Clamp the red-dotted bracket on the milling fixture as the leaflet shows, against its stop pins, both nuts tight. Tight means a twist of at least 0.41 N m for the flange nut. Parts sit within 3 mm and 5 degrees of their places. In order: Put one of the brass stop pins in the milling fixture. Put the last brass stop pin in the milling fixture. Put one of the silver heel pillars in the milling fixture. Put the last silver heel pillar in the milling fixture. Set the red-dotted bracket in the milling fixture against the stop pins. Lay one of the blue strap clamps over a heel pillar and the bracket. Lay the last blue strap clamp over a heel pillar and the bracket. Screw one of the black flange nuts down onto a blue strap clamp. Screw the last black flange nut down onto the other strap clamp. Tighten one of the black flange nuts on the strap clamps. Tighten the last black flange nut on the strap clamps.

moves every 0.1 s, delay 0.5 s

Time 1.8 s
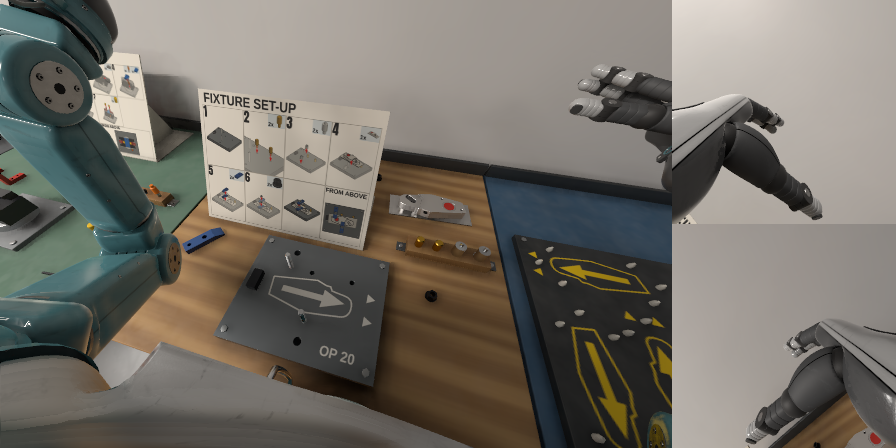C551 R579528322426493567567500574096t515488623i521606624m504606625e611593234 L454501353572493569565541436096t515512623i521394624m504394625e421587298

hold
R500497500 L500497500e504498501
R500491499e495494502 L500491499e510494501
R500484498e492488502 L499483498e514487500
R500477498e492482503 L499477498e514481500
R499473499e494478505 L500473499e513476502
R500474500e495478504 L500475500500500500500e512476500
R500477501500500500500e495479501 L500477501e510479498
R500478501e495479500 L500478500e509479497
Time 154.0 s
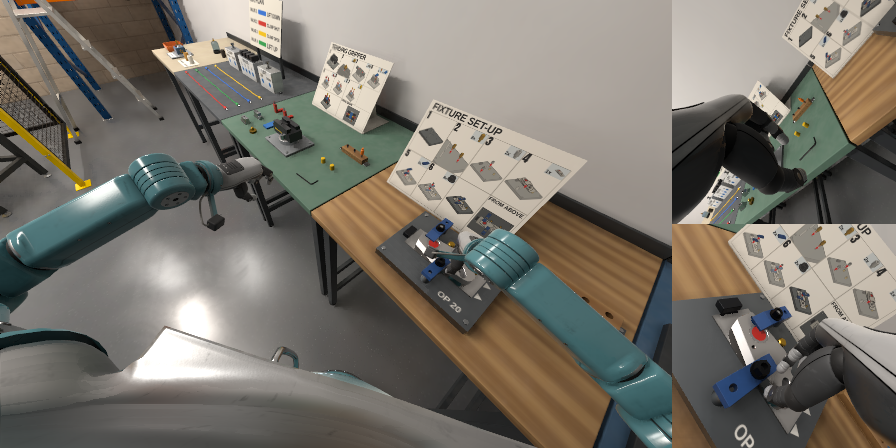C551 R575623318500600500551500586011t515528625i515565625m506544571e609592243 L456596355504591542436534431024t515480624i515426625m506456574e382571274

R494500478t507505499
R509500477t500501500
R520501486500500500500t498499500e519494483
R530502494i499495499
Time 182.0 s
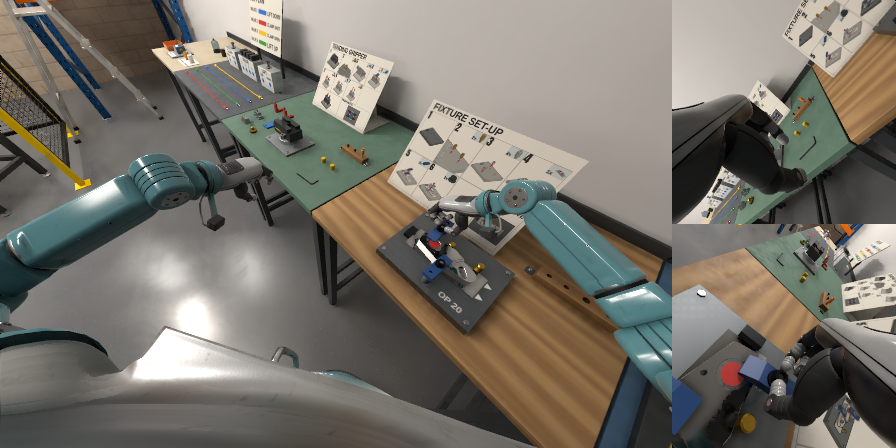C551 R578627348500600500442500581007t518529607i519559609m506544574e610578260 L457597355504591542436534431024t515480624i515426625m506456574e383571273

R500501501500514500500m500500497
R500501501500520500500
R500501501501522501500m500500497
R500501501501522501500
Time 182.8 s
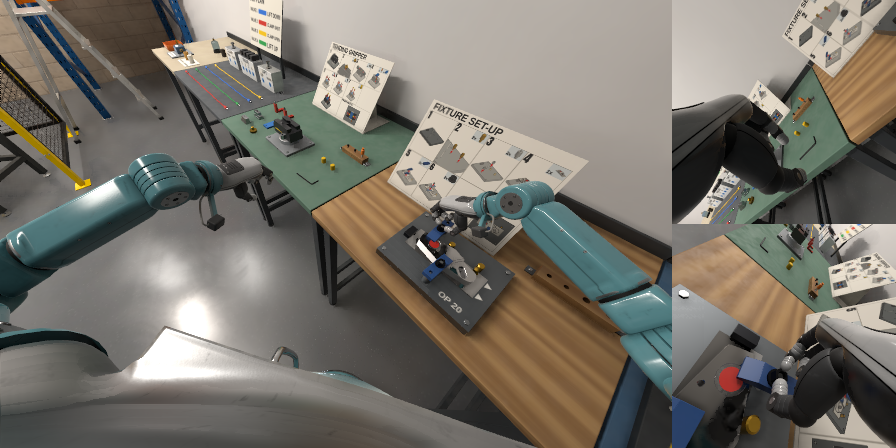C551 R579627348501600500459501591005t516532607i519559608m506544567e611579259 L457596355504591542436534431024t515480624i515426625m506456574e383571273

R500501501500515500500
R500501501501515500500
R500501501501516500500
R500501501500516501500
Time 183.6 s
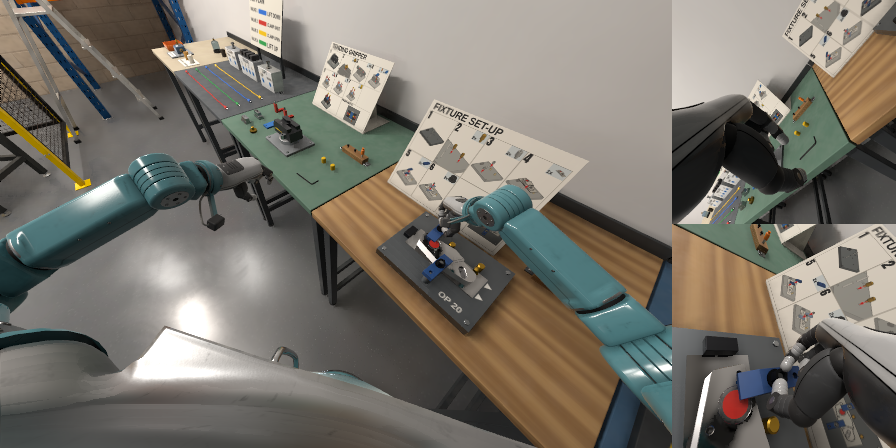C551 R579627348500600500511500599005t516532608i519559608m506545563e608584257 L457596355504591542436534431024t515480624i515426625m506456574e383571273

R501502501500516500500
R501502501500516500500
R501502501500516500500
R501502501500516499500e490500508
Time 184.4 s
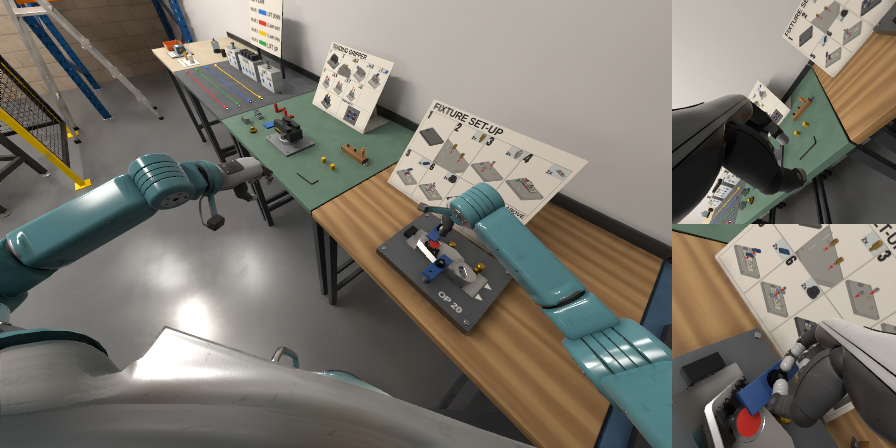C551 R579627347500600500553500585005t515532608i519559608m506545563e599588261 L457596355504591542436534431024t515480624i515426625m506456574e383571273

hold
hold
R501502501500507500500
R501502501500513500500
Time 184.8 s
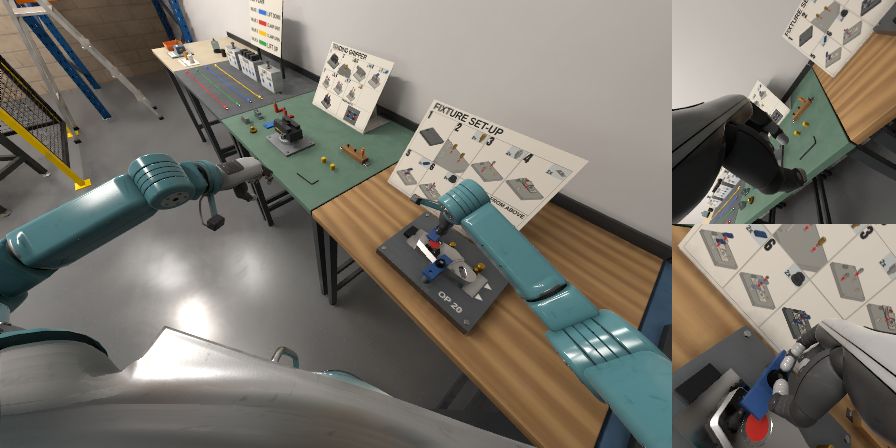C551 R579626347500600501570500571005t515532608i519559608m506545563e595588264 L457596355504591542436534431024t515480624i515426625m506456574e383571273

R501502500500515500500
R501502500500516500500
R501502500500516500500t509521485
R502502500500516500500
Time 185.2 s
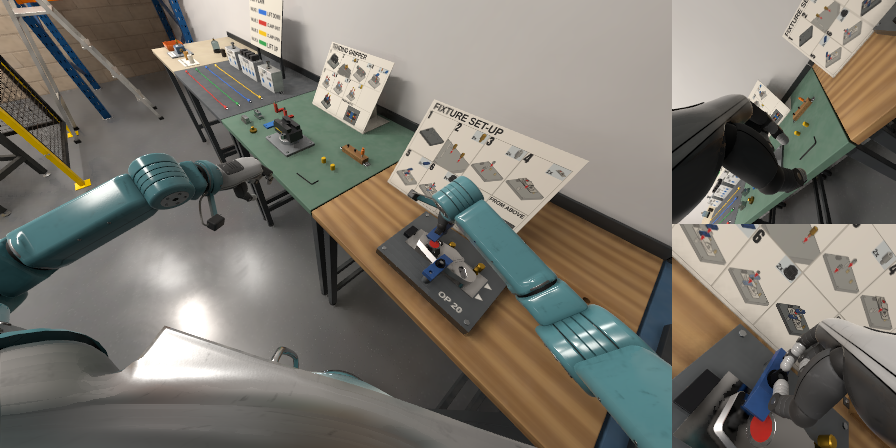C551 R579626347500600500576500565005t515532608i519559608m506545563e593588265 L457596355504591542436534431024t515480624i515426625m506456574e383571273

R502502500499516500500
R502502500499516499500
R502502499500516499500
R502503499500515500500
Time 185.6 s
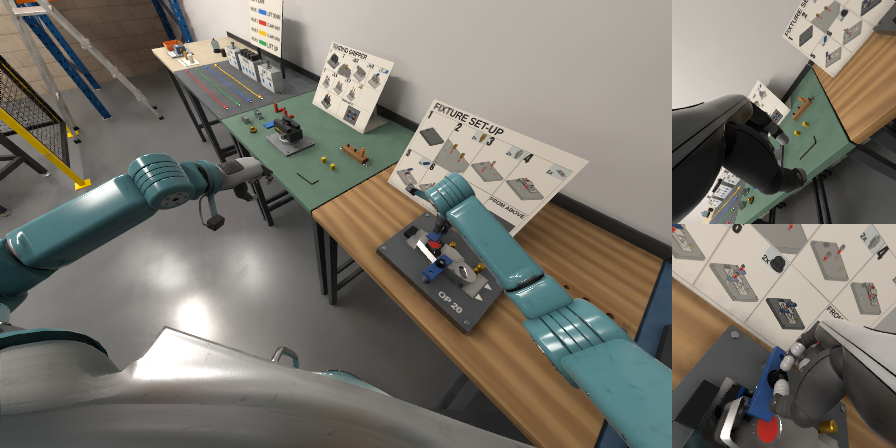C551 R579626347500600500586500550005t514532608i519559609m506545563e588588268 L457596355504591542436534431024t515480624i515426625m506456574e383571273

R502503499500511500500t513521485
hold
hold
R502502499t510517489i502483489
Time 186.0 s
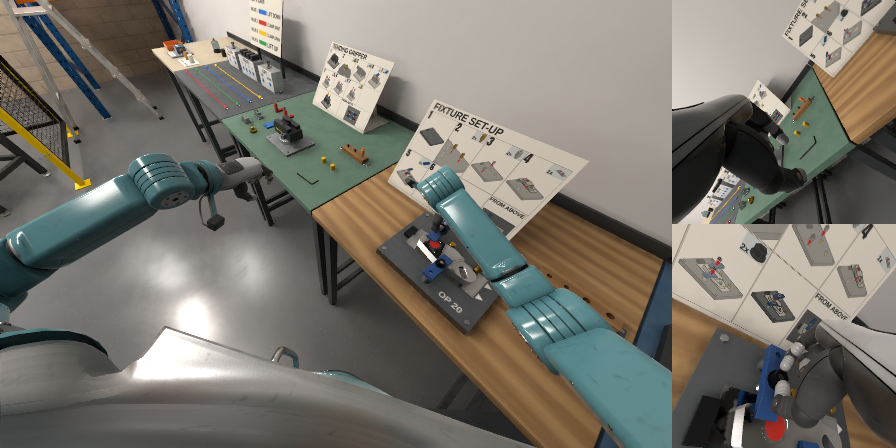C551 R579626347500600500595500532005t512532608i519559609m506545563e583587271 L457596355504591542436534431024t515480624i515426625m506456574e383571273

Rt504506497i500494497
R502501499t500499500i500501500
Rt500498500
R502500499t500498500i500503500
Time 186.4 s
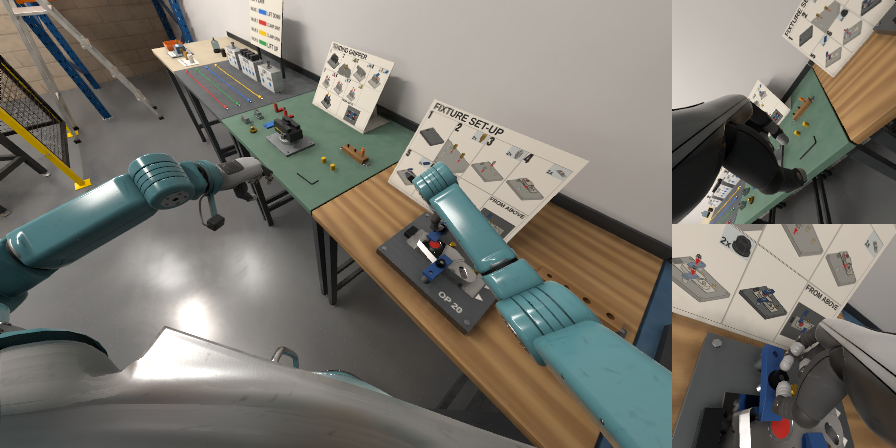C551 R579626347500600501598500519005t511532608i520559609m506545563e580586273 L457596354504591542436534431024t515480624i515427625m506456574e383571273

Rt500497500i500503500
Rt500494501i499507500m500499502
R500499500t503490499i498510499m500499505
Rt505493499i498508499m500498507
Rt505498498m500499507
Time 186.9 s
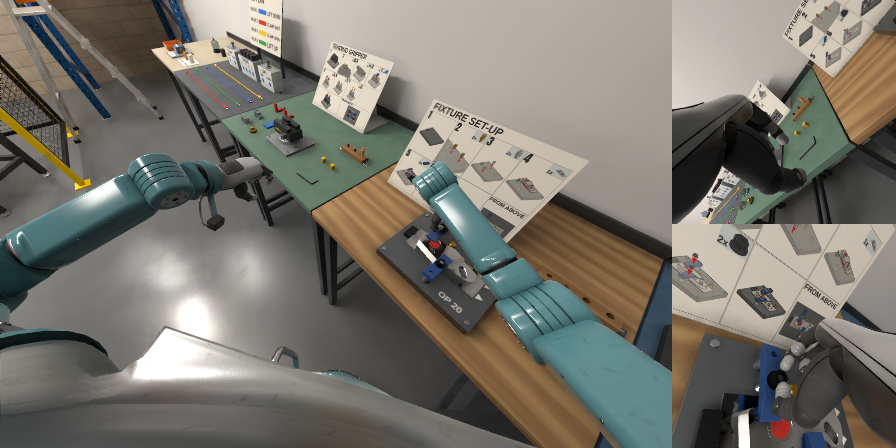C551 R579626347500600500598500518007t511531608i520560609m506545563e580586273 L457596354504591542436534431024t515480624i515426625m506456574e383571273

Rm500500506
hold
R500498500t500498500i499503500
R500485500t499492502i498508501m500500501
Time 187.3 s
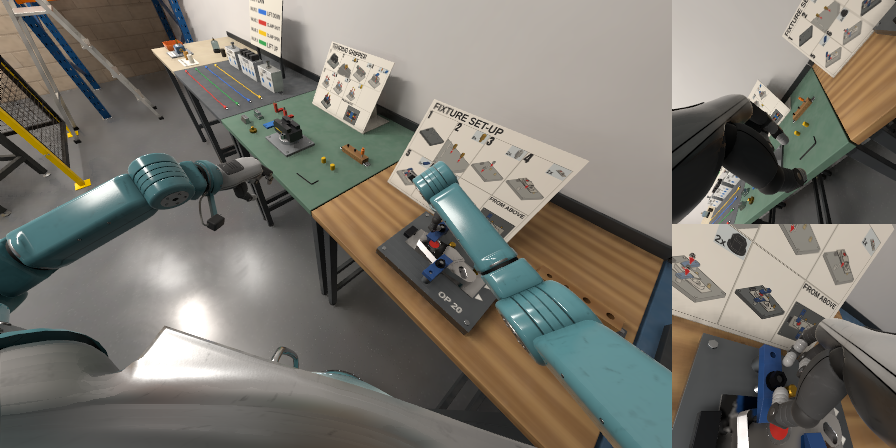C551 R580626347500600500598500517019t512522608i518569608m506544566e580586273 L457596354504591542436534431024t515480624i515426625m506456574e383571273

R502472498500499500500t499487510i498513510e510492503
R512468489502494498500t499486515i499511515
R524471480504488496500t500490513
R531479474506485495500i500505506
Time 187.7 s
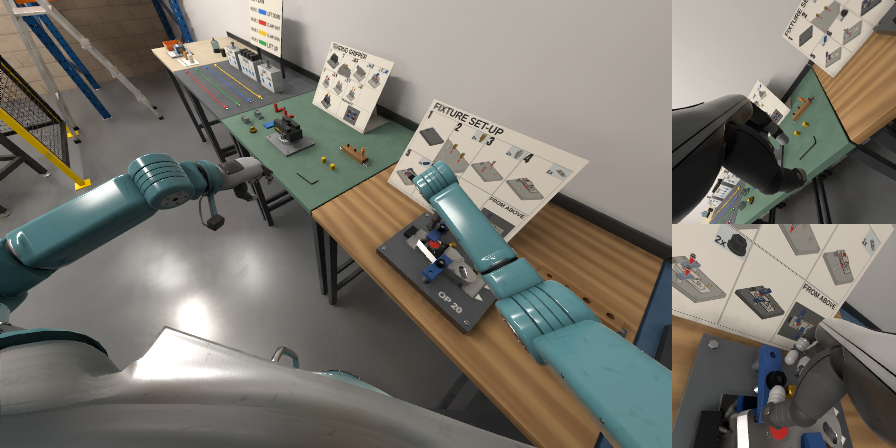C551 R580626347500600500598500517020t516522606i517571608m506543573e579586273 L457596354504591542436534431024t515480624i515426625m506456574e383571273

R533486472506484494500i500503502
R533491471505484493500
R533493472505484493500t500499500e544498455
R533494472505484493500e543492451
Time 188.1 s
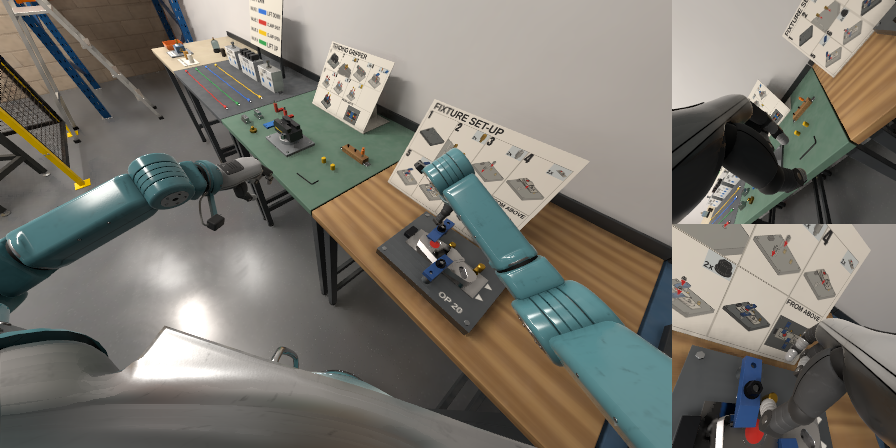C551 R583615344502600503597497524042t515508619i515586621m506543574e585584273 L457597354504591542436534431024t515480624i515426625m506456574e383571273

R533495472505485492500e540488448
R533496472505485492500e537482446
R533496472504485491500e535474444
R533495472504485491500
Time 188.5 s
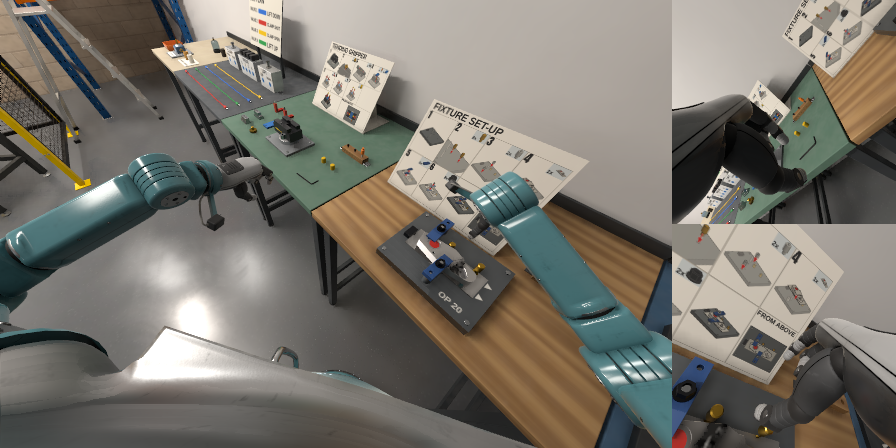C551 R597609332510599513588485545046t515505623i515589624m506543574e604588257 L457596354504591542436534431024t515480624i515426625m506456574e383571273

R531496473504485491500
R528496476503487492500
R523497481502489493500
R513498489501494496500
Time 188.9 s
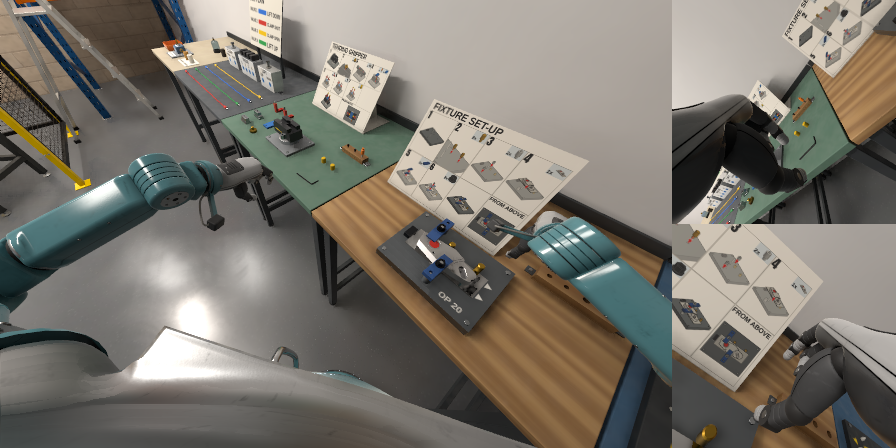C551 R612606321517596524573471562047t515504623i515589624m506543574e621583235 L457597354504591542436534431024t515480624i515426625m506456574e383571273

hold
R501500500500500500500
hold
hold
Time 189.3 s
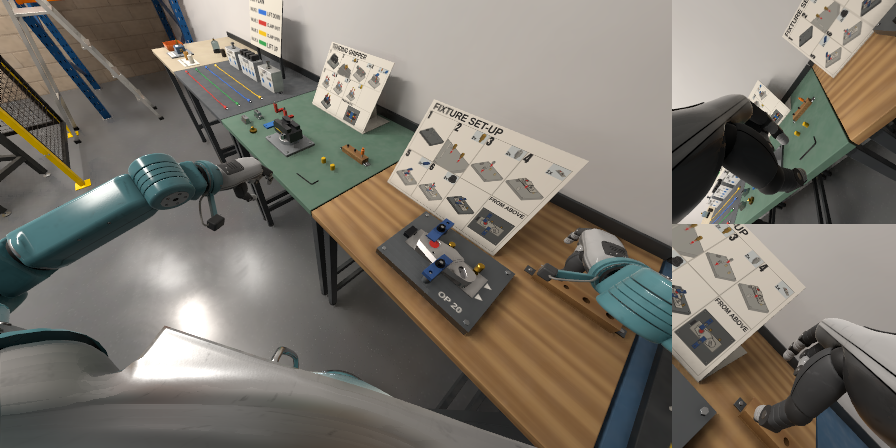C551 R625604310523591533554459574047t515504623i515589624m506543574e633565212 L457596355504591542436534431024t515480624i515427625m506456574e383571273

R500500500
hold
hold
hold
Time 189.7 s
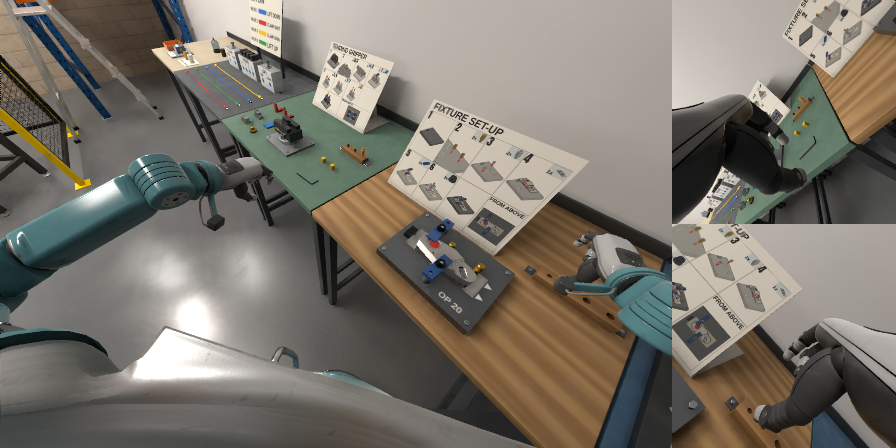C551 R627604308524591534550458576047t515504623i515589624m506543574e635558208 L457597354504591542436534431024t515480624i515426625m506456574e383571273

hold
hold
hold
hold
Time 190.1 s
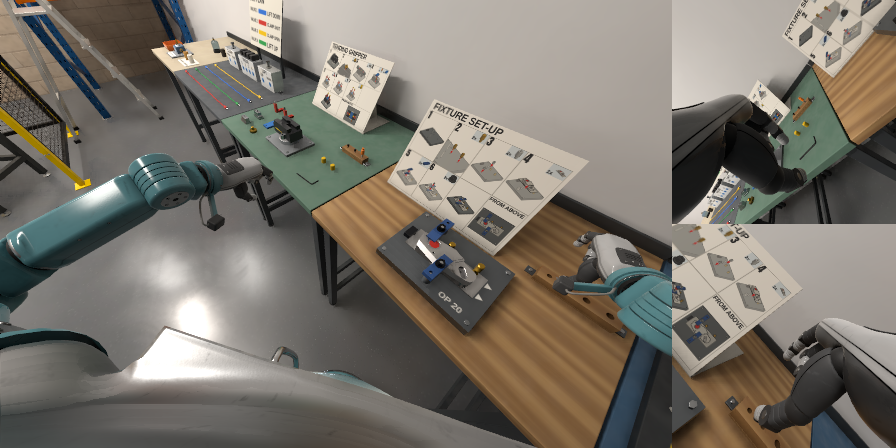C551 R627604308524591534550458576047t515504623i515589624m506543574e635558208 L457597354504591542436534431024t515480624i515426625m506456574e383571273

hold
hold
hold
hold
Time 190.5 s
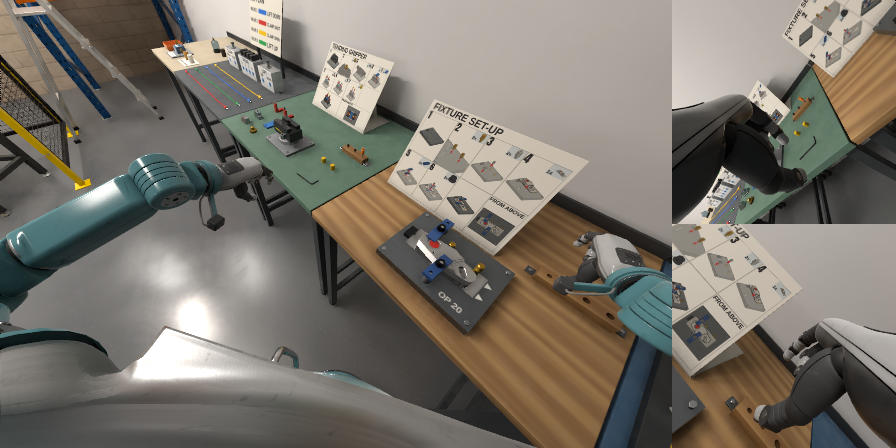C551 R627604308524591534550458576047t515504623i515589624m506543574e635558208 L457597354504591542436534431024t515480624i515426625m506456574e383571273

done
